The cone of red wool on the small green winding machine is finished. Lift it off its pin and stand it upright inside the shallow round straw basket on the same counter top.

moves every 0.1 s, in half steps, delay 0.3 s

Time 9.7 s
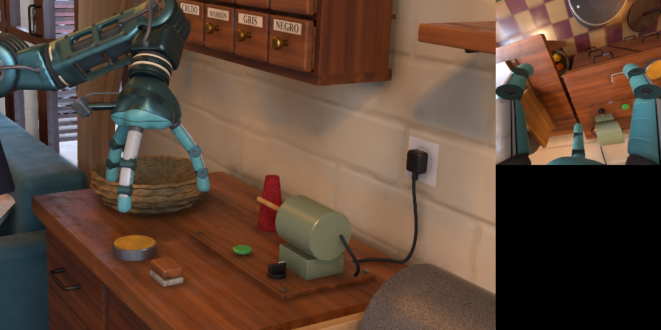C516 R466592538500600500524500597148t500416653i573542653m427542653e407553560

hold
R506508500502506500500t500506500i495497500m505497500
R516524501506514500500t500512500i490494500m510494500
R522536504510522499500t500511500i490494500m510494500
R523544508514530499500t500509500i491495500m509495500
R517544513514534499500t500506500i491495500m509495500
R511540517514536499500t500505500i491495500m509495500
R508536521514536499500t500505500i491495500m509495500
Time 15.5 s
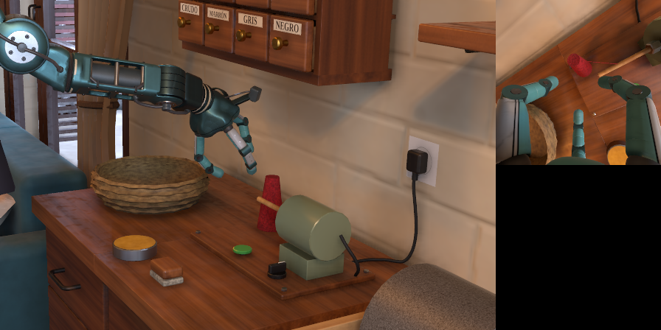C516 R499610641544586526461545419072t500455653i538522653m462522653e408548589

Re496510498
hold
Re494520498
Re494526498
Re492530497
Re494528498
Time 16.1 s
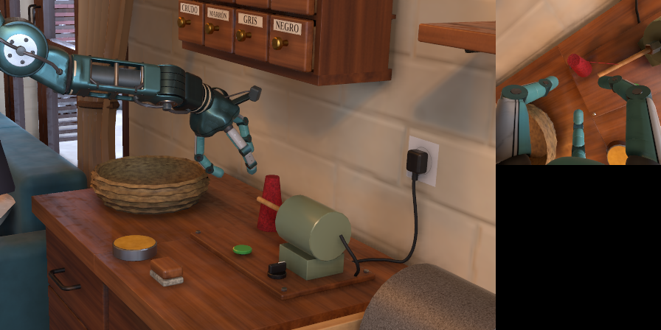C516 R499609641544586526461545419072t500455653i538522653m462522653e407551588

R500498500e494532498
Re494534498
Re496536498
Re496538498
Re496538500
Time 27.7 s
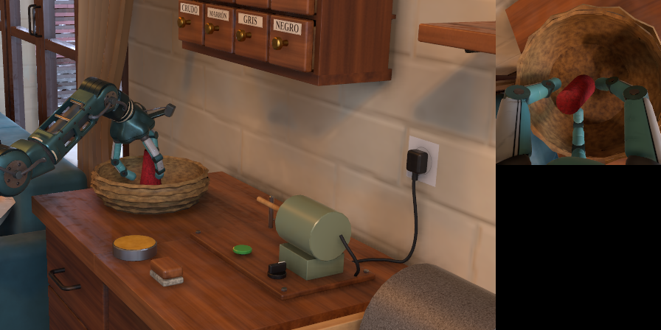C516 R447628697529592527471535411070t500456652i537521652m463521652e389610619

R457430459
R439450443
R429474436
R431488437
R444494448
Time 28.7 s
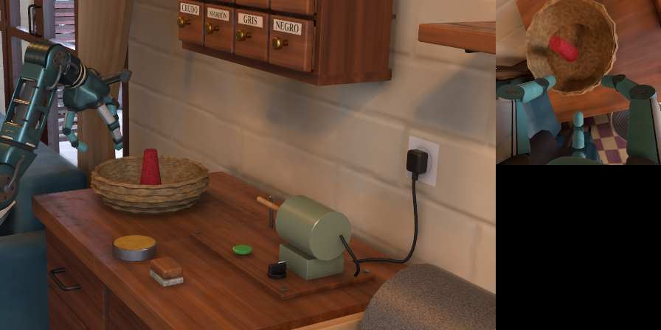C516 R427609677529592527471536411082t500451652i543525652m457525652e383617616

hold
hold
hold
hold
hold
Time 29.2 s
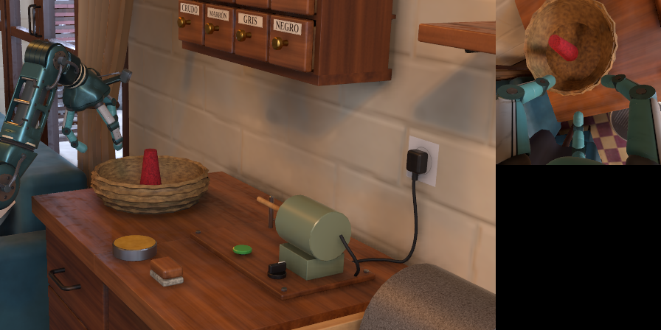C516 R427609677529592527471535411082t500451652i543525652m457525652e383617616

hold
hold
hold
hold
hold
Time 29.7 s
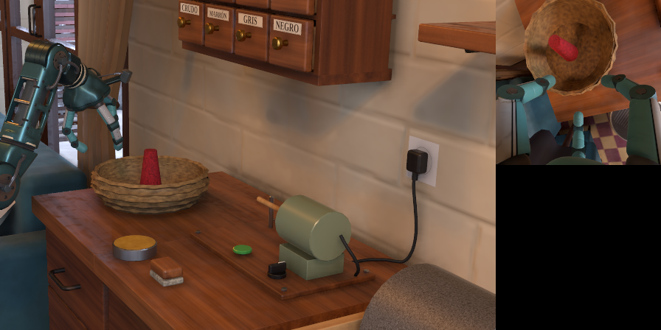C516 R427609677529592527471535411082t500451652i543525652m457525652e383617616

done
